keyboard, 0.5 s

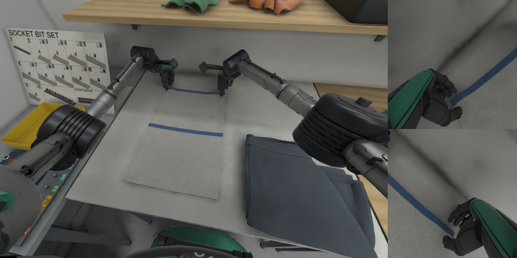R 114 455 572, 0 100 1, 3 -1 100, 29, tips 15 25 124, 21 69 125, 4 69 125, -12 70 122, -28 72 109. L -129 453 618, 0 100 1, -31 1 -95, 30, tips 15 -25 124, 21 -70 125, 4 -70 125, -12 -70 122, -28 -72 109. Base. Head 10 45. Camera 1286, -2 79 61, 100 2 0

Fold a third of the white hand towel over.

R> d1 f12 L> d1 f10 w4 q1
